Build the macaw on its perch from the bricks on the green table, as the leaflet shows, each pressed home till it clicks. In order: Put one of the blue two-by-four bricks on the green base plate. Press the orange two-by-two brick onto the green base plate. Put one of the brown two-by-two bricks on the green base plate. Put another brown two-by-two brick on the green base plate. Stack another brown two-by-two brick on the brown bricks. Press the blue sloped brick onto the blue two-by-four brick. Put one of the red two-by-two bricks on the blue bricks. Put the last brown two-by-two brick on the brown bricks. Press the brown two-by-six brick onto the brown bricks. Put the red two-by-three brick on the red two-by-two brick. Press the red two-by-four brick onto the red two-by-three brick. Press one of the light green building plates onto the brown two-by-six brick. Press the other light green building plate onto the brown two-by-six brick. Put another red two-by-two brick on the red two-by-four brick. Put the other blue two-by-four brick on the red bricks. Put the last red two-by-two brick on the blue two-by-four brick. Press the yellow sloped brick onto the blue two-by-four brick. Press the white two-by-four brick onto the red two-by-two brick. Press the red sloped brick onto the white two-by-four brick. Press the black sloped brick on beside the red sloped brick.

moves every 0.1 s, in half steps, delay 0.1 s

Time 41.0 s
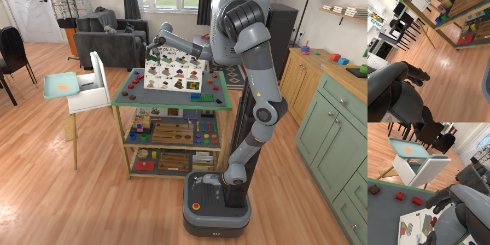C536 R451619591500600500420500560071t517502623i528590625m506591624r487540566e554600557 L533726413481597486583509445096t517513622i529394623m506393625r482393621e575593399

R544486528
R524492515
R507496507
hold
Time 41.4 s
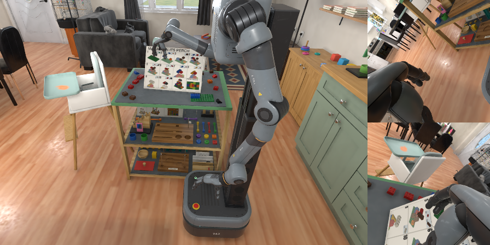C536 R460615597499600500420500560071t517502623i528590625m506591624r487540566e560598558 L533726413480597486583509444096t517513622i529394623m506393625r482393621e575593399

hold
hold
B500500495
B500500484
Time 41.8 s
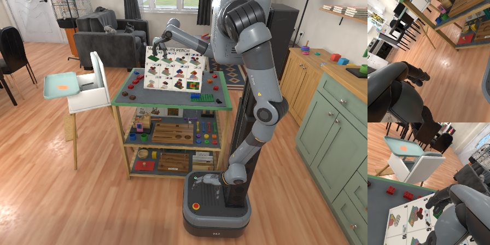C536 R461615598500600500420500560071t517502623i528590625m506591624r487540566e561598558 L533726413480597486583509444096t517513622i529394623m506393625r482393621e575593399

B500500471
R502500501500502500500 B500500470
B499500482
R500500500500500500500 B492500495
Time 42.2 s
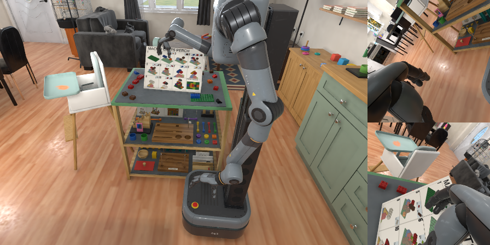C536 R469615604500600500424500565071t517502623i528590625m506591624r487540566e566598558 L529726415479597488579509439096t517513622i529394623m506393625r482393621e570593399

B477500499
B462500496
B453500493
B452500492
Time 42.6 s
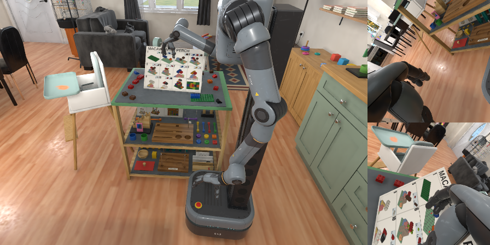C536 R477616605501600500425501566071t517502623i528590625m506591624r487540566e576598557 L535726415480597488578508438096t517513622i529394623m506393625r482393621e577593398

B459500493
B472500495
B488500500
B497500513
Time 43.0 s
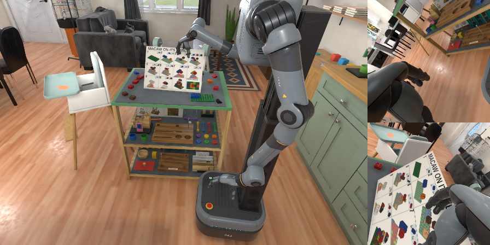C536 R501614604499600500426499568071t517502623i528590625m506591624r487540566e595598555 L554725413478597488577509437096t517513622i529394623m506393625r482393621e593593395

B495500531
R498500499 B490500549
R508496495 L508500498 B487499560
R508494495 B485499565
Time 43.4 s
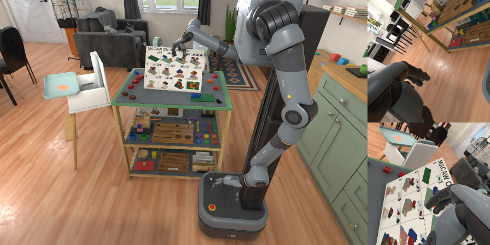C536 R491615597500600500421500562071t517502623i528590625m506591624r487540566e591598555 L559726410481597487581508443096t517513622i529394623m506393625r482393621e602593396

B485499563
B487499556
B490499545
R499502502 B493500529
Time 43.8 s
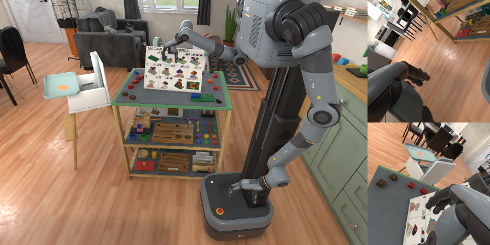C536 R477615576500600500411500546071t517502623i528590625m506591624r487540566e582598553 L579726406483597483591509459096t517513622i529394623m506393625r482393621e622593399

R503500502
hold
hold
L497500501
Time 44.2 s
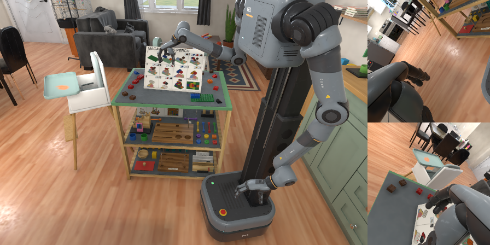C536 R474615570500600500409500541071t517502623i528590625m506591624r487540566e580598553 L584726405484597482593509464096t517513622i529394623m506393625r482393621e628593401

R499500502
hold
hold
hold
